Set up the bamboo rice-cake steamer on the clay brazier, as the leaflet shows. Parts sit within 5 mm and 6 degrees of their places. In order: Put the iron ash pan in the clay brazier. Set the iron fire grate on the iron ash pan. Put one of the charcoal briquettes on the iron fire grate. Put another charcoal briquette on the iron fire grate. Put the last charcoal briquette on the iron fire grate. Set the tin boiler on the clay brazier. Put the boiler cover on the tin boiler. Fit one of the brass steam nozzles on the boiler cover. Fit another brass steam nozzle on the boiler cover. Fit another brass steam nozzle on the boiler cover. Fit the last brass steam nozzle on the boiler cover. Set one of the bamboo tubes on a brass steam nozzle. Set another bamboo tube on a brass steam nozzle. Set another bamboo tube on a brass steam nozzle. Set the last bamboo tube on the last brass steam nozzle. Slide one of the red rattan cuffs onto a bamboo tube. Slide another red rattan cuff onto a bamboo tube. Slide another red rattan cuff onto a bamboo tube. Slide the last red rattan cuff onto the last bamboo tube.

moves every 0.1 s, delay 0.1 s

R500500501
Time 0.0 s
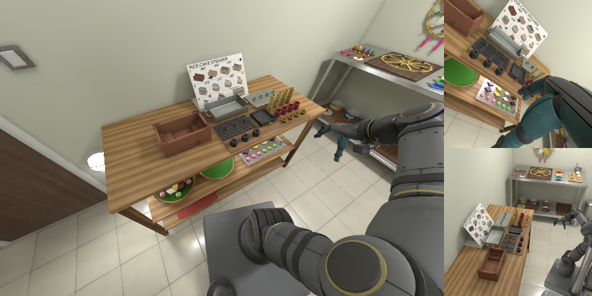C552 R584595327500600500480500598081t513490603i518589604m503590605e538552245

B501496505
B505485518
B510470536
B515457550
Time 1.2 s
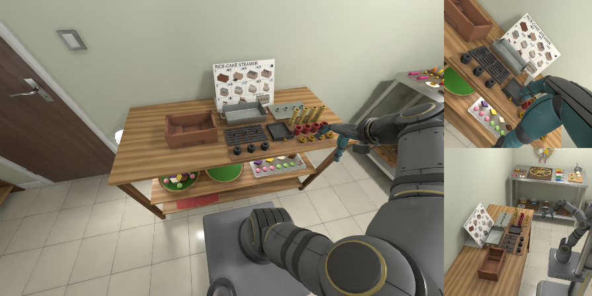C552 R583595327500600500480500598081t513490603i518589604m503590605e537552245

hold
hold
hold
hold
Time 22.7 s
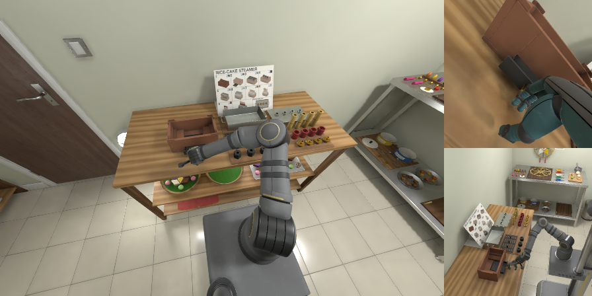C552 R464673367501600500480500598034t513516605i517562606m503562605e539586330

R496499521
R497499516i500501499
hold
Rm501502501
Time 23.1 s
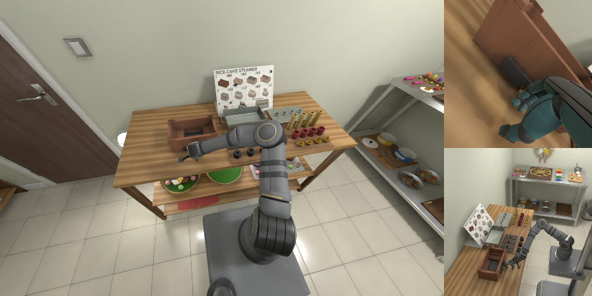C552 R463673373501600500480500598033t513516605i517561605m503562605e537588331

Rm501502500
Ri501502500m501502500
hold
R500494498t500504499i500497500m500497500e504498499
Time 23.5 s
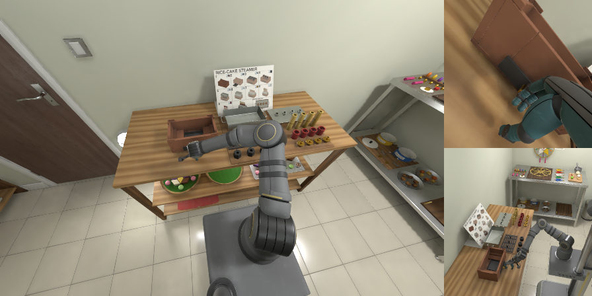C552 R463673374500600500481500598034t513516605i518563605m503563605e537588331

R500483495t500506499i500498500m500498500e506494497
R501467495t501512497i499494499m500496499
R502452497t501518495i499490498m500495498
R502441499t499498501i500500501m500498501
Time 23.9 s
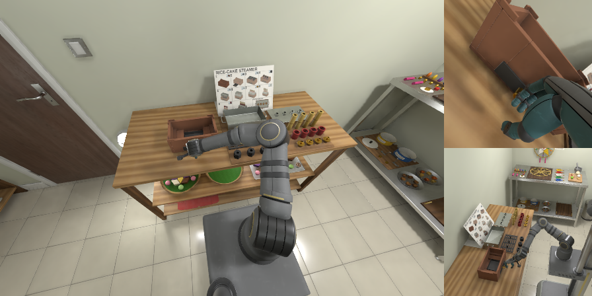C552 R463667372500600500480500598023t513524603i518559604m503560605e539586330

R502435501t499497502i500501501m500500501e512472482
R508436507t499490503i501504501e515476482
R519441517e520483484
R531455528
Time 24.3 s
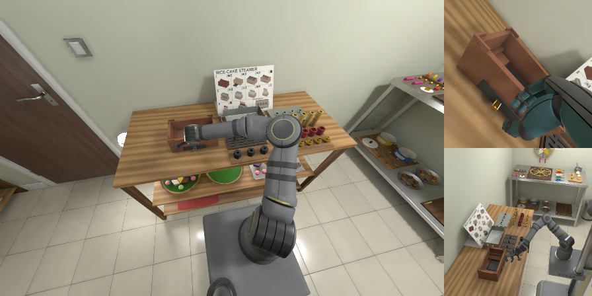C552 R464646373500600500480500598023t513523604i518558605m503559605e542577325

R541473537
R547491543
R550504545e526514500
R553511544
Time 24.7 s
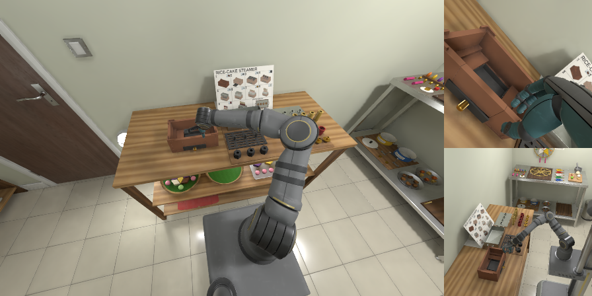C552 R477638385500600500480500598026t512520605i518559605m503559605e550575321

R556515541
R558516537
R560517532e527518496
R563517527e528519494
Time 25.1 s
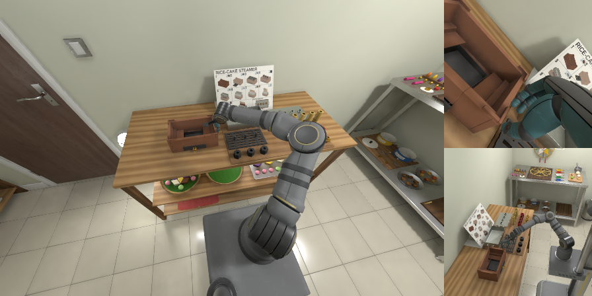C552 R495643398500600500480501598026t512520605i518559605m503559605e558580321

R564517522e529518491
R565518517e529516488
R566520513e528516487
R563525510e526518487
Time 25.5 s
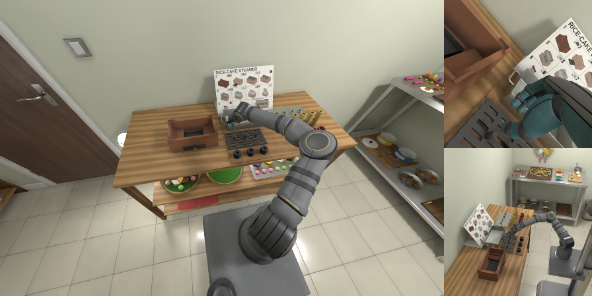C552 R516648405500600500480500598026t512520605i518559605m503559605e568586318

R557530508e522521490
R545533506
R530533504
R516527502
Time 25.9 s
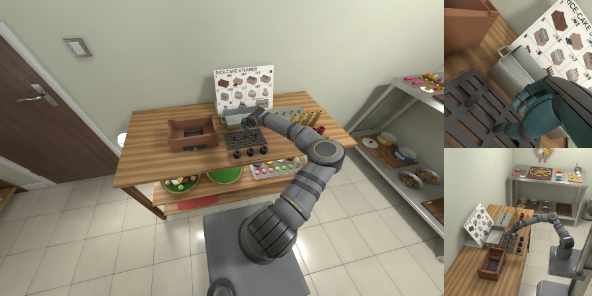C552 R533658408500600500480500598026t512520605i518559605m503559605e575592315

hold
R502507500
hold
hold
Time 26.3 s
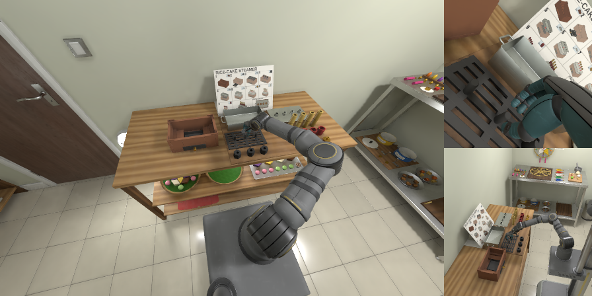C552 R536663408500600500480500598026t512520605i518559605m503559605e576595315

hold
hold
hold
hold
R499499501
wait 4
Rt500497501i499504502m500497498
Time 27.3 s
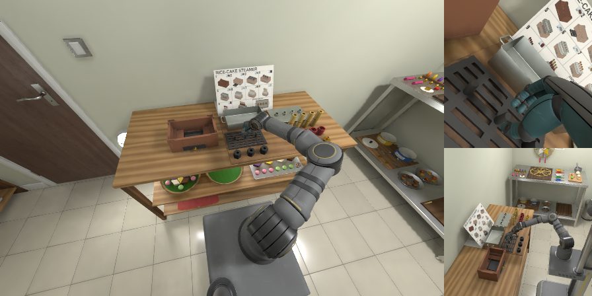C552 R536663408500600500480500598026t512520605i518559605m503559605e576595315

Rt500487501i498514502m500486489
Rt500477501i496521501m501480475
Rt501474498i496525497m502483467
Rt501480497m502491471
Rt500490497
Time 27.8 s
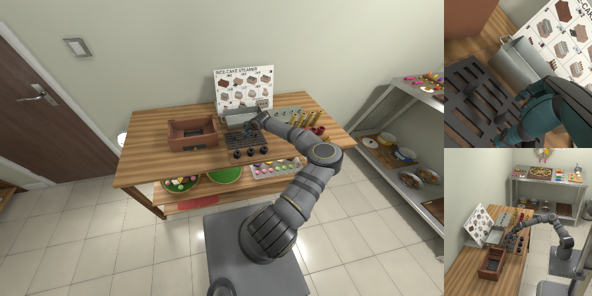C552 R536663408500600500480500598047t512500606i515580607m504539582e576595315

Rm500498493
Rm500500496
hold
hold
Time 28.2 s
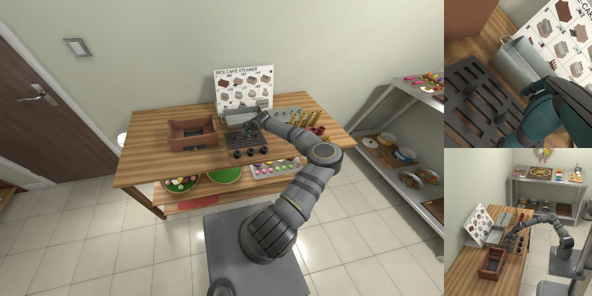C552 R536663408500600500480500598060t512490603i513589604m505536564e576595315

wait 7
R501509501t500507501i499493501
R501517501t500511498i499487494
R501523501t500514493i499484489
R500523501t500514487i500487487e500513504
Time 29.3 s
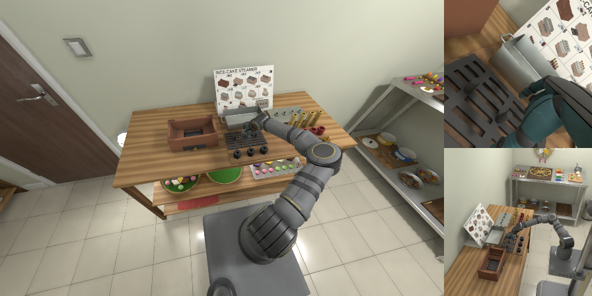C552 R536666408500600500480500598051t512496604i513581604m505537563e576596315

R500517500t501511489i501490492
Rt501511493i502490497
R500503500t501509497i501491499
Ri500495500
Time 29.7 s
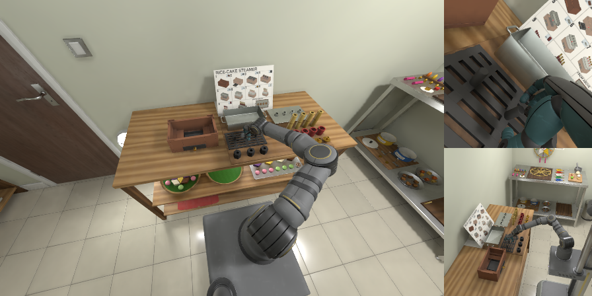C552 R536672408500600500480500598027t513511592i513565592m505537563e576600316

Ri500497500
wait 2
Rt500502500
Rt499500500i501498499
Rt500505498i501493497m500500498
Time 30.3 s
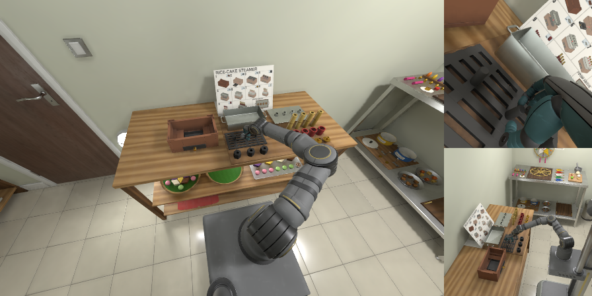C552 R536672408500600500480500598017t514518590i514559592m505537563e576600316

Rt501512496i502486494m500500497
Rt501501500i500499501m499500500
Rt501501502i500498503m500500501
Rt500499502i499505503
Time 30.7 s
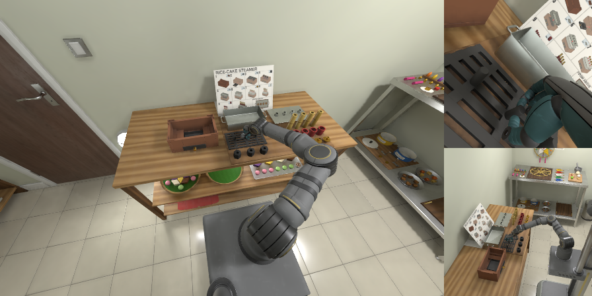C552 R536672409500600500480500598005t514526588i515551589m505537561e576600316

Rt500502501
Rt500504500
Rt500504500
Rt500504500
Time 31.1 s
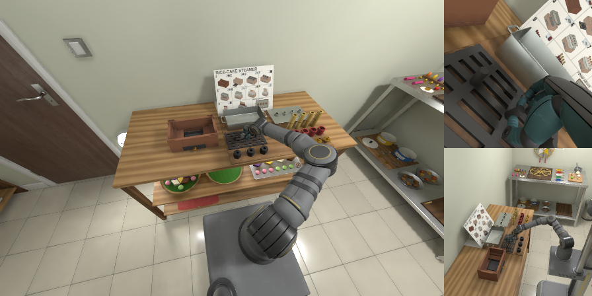C552 R536672408500600500480500598008t515525591i515555592m505537562e576600316

hold
Rt500503498i501495498
Rt501510494i502487494m500500498
Rt502517489i503482489m500500497
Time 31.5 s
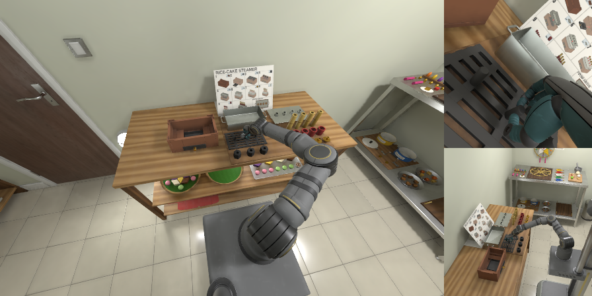C552 R536672408500600500480500598004t515528590i515553591m505537562e576600316

Ri503486492
Rt502518489i503485491m500500497
R499498500i502484491
R500497501m500500497
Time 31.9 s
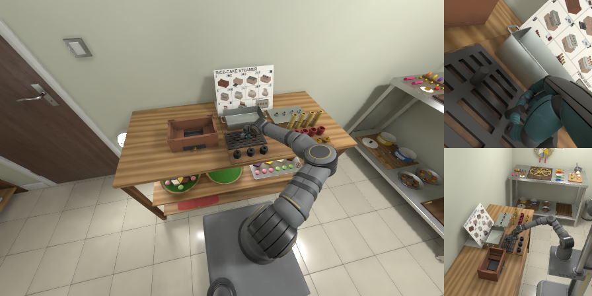C552 R536672408500600500480500598001t514530590i515551590m505537558e576600316

hold
R500496500
R500496500i503484489m500500498
R500495500t503520487i503482488m500500498
R500494500
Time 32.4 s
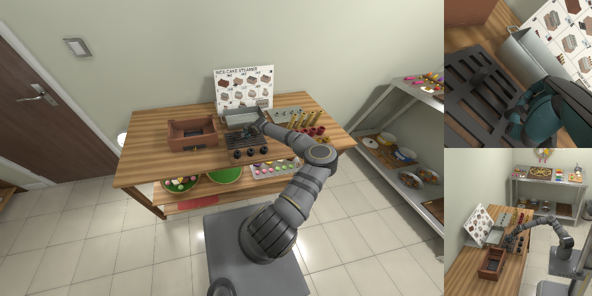C552 R536672408500600500480500598001t514530591i516551591m505537555e576600316

R500492500i503481488m500501498
R500489500
R500484500
R499478500
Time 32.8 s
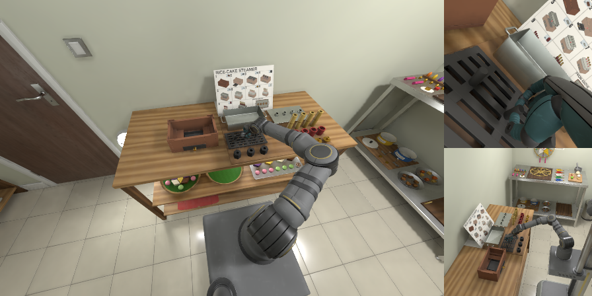C552 R537670408500600500480500598001t514531591i516551592m505538553e576599316

R499472499i504481486
R500473499
R500478499
R500486500
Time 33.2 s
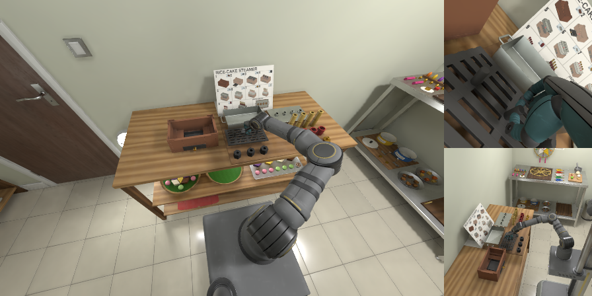C552 R536663408500600500480500598001t514530591i515550592m505538553e576595315

hold
hold
hold
hold
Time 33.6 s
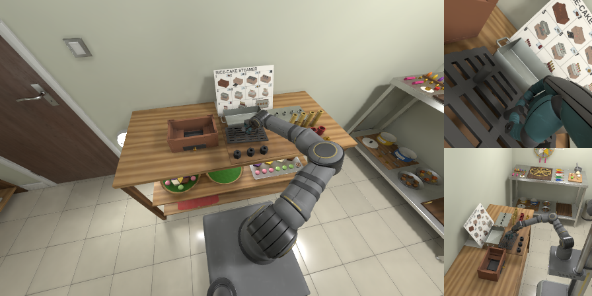C552 R536661408500600500480500598001t515530591i515550592m505538553e576594314

R500489499
R500479500
R498466500e500492497
R495457501
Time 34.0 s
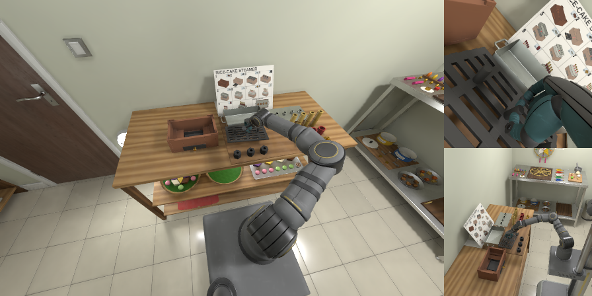C552 R536658408500600500480500598001t515530591i515550592m505538553e576593314

R490449502
R485446503
R477449504500499500500
R472457506
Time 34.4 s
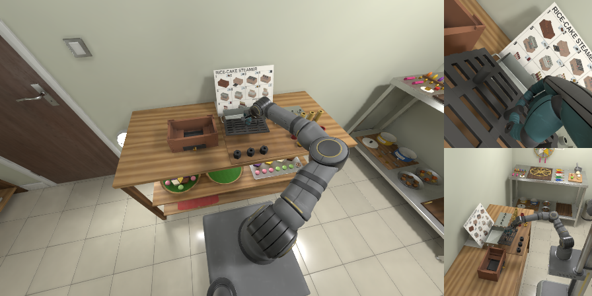C552 R533642409501600500480500598001t515530591i515550592m505538553e574589313

R465467508501498500500e480493513
R459476509
R450486511501498500500
R443494512
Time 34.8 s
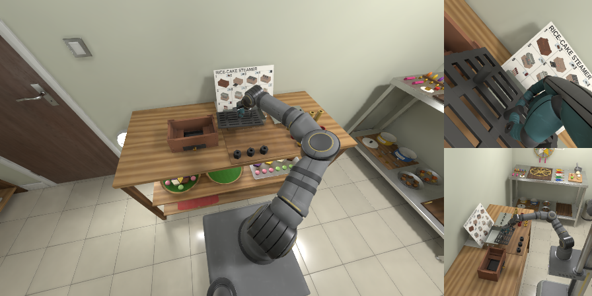C552 R521633412501600500478500598001t515530591i515550592m505538553e568585317

R436500511501498500500
R432503509501498500500e458507524
R429504504502497500500
R429505500
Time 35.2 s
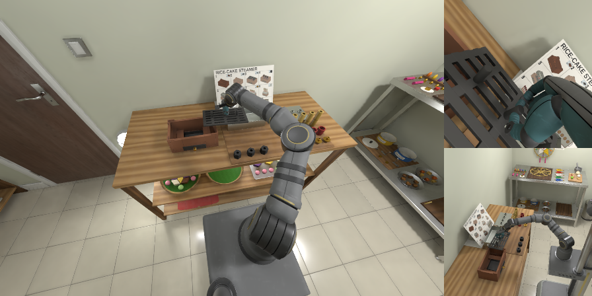C552 R501633416501600501476499597001t515530591i515550592m505538553e556586325

R429505494502497500500
R430505489e457506510
R433505485502497500500
R437505483
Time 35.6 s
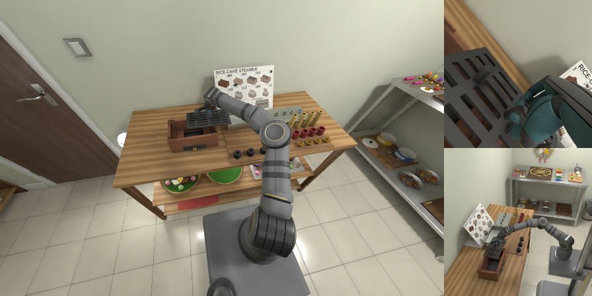C552 R478636415501600502473498596001t515530591i515550592m505538553e541588330

R446504484501498500500t503519487i505481485
R455505486501498500500
R468507490
R480508493
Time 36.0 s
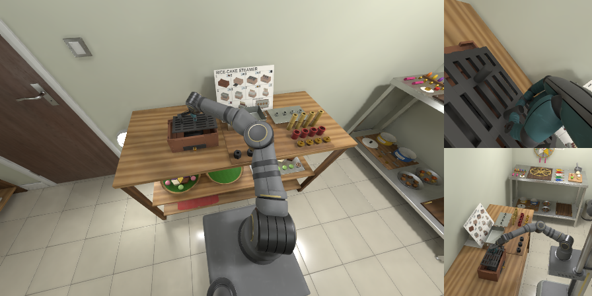C552 R460639410502600503471497596001t515530591i515550592m505538553e529589332

R490505496
R497501498
hold
R501497499
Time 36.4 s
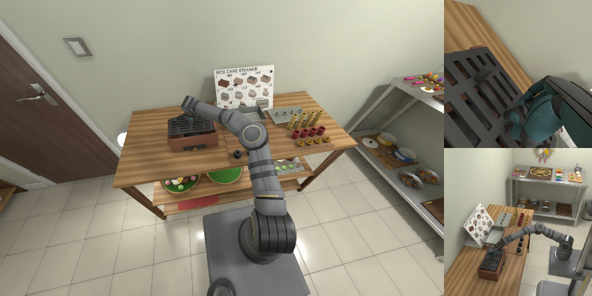C552 R456642409502600504471497596001t515530591i515550592m505538553e525591332

hold
hold
hold
hold
R502495499
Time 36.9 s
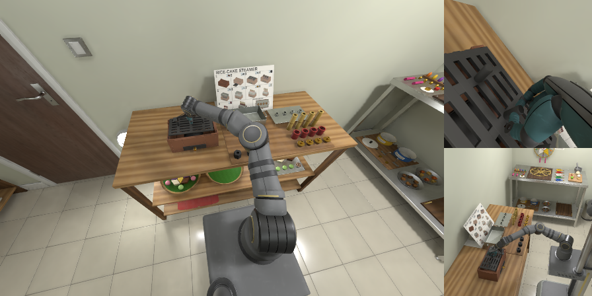C552 R456642409502600504471497596001t515530591i515550592m505538553e525591332

hold
hold
R502496499
hold
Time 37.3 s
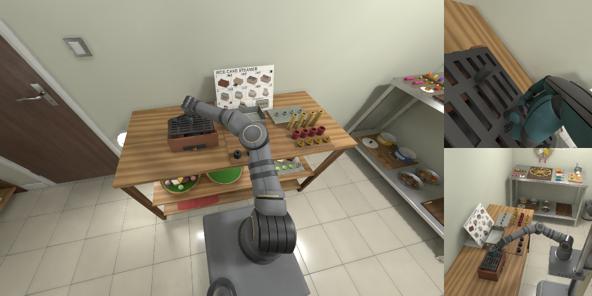C552 R456642409502600504471497596001t515530591i515550592m505538553e526591332

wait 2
R502499499500499500500
R502503500500497500500
R502507500e504507503
R502508499
